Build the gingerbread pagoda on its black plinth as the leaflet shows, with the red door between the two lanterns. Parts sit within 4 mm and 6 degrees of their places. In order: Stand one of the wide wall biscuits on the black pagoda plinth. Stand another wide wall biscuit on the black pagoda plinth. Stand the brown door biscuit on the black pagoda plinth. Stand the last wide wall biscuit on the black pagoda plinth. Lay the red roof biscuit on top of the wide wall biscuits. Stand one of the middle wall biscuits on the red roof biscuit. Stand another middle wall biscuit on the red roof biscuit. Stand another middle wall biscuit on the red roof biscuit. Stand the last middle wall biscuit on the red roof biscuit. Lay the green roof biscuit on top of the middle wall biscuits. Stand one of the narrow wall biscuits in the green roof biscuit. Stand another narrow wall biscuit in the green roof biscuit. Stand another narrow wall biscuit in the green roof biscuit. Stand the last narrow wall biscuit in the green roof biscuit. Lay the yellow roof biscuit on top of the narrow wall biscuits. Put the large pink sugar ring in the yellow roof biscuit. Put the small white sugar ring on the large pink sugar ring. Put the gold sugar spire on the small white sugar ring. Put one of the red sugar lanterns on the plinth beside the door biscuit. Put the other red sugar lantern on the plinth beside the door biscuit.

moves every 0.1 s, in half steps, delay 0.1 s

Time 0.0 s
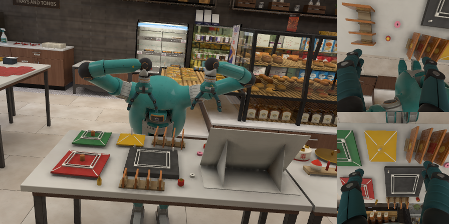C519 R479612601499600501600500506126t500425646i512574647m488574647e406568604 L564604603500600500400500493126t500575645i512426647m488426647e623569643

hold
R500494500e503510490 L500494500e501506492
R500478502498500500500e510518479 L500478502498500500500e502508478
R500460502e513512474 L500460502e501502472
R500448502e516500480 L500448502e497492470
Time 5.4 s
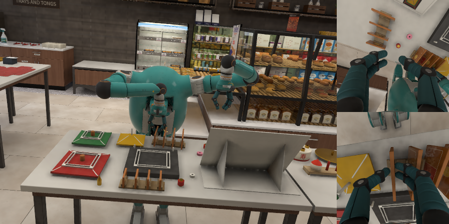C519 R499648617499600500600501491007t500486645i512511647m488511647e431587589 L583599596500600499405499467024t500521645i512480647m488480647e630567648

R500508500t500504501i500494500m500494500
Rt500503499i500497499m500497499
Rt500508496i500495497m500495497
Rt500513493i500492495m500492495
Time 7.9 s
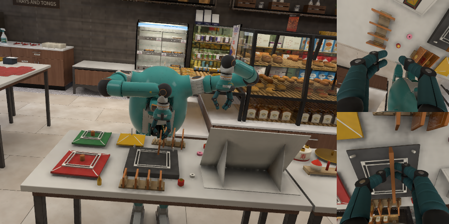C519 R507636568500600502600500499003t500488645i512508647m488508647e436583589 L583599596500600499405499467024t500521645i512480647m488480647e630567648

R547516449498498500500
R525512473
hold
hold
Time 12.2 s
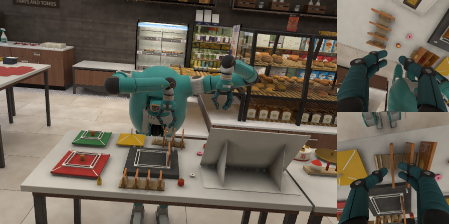C519 R512639615499600499600501491023t500480645i512519647m488519646e443581589 L583599596500600499405499467024t500521645i512480647m488480647e630567648

hold
hold
R500518498t500504500i500495500m500497500
R500538498t500505500i500494500m500496500
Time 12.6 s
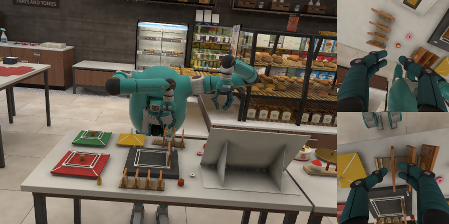C519 R512640615499600500600501491022t500480645i512519647m488519646e442582589 L583599596500600499405499467024t500521645i512480647m488480647e630567648

R500540500t500505500
R500532500t500505500i500494499m500496500
R500522500t500505500i500494500m500496500
R500514500t500505500m500496500
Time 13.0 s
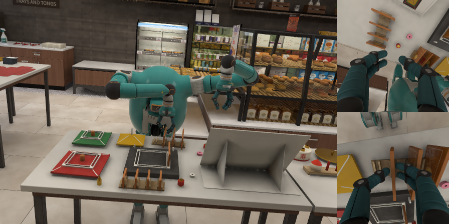C519 R512648615499600500600501491009t500487645i512512647m488514646e443587589 L583599596500600499405499467024t500521645i512480647m488480647e630567648

R500508500t500505500i500495500m500496500
Rt500499500i500500499m500496500
R500502500t500499500i500500499m500496500
Rt500504498i500496498m500499499
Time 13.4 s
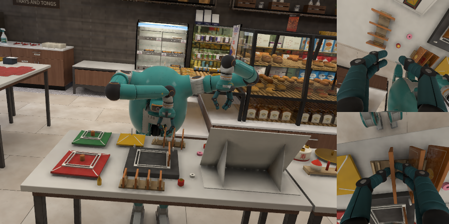C519 R512649615499600500600501491006t500488646i512511647m488511647e443588589 L583599596500600499405499467024t500521645i512480647m488480647e630567648

Rt500511496i500492498m500497498
Rt500515494i500489496m500494497
R500494500t500514494i500489496m500491497
R500482500i500488495m500491496
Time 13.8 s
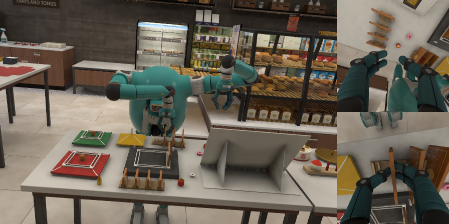C519 R512649615499600500600501491003t500490645i512510647m488511646e443587589 L583599596500600499405499467024t500521645i512480647m488480647e630567648

R500464500
R500452500
R500466500
R500488500
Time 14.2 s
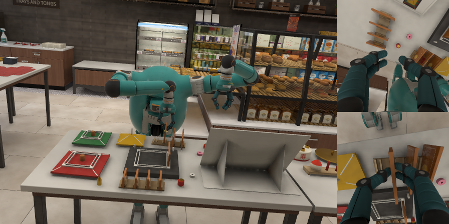C519 R512641615499600500600501491003t500490645i512510647m488511646e442584589 L583599596500600499405499467024t500521645i512480647m488480647e630567648

hold
hold
R487488475
R470480449
R453482421502498498500
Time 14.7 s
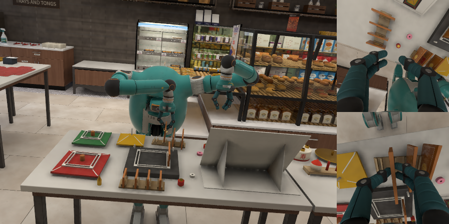C519 R510639612499600500600501491003t500490645i512510647m488511646e438582589 L583599596499600499405499467024t500521645i512480647m488480647e630567648

R441490402e418498509
R436494394504498498500e421502513
R436496392e431502515
R438496392502498498500
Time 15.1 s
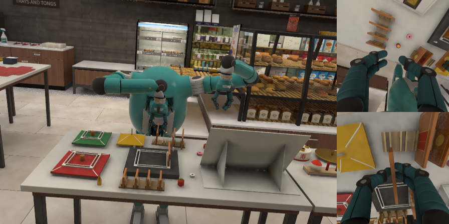C519 R497637591501600503600499493003t500490645i512510647m488511646e421582591 L583599596500600499405499467024t500521645i512480647m488480647e630567648

R438498392502496498500
R438500392 L500502500502500500500
R441500396500498500500
R453508417500498500500
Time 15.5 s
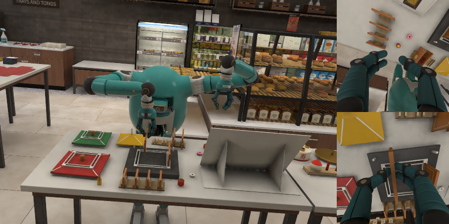C519 R484636567503600504600498494003t500490645i512510647m488511646e414584594 L583599596500600500405499467024t500521645i512480647m488480647e630567648

R470516441
R487512469
R497504490
hold
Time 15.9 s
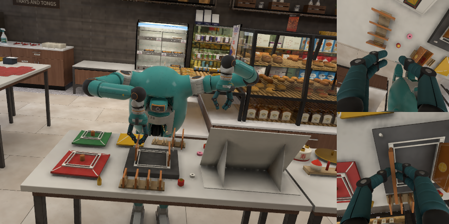C519 R478639556503600505600498495003t500490645i512510647m488511646e414586593 L583599596500600500405500467024t500521645i512480647m488480647e630567648

hold
R502506500500500500500
R506512499
R504514500502500500500
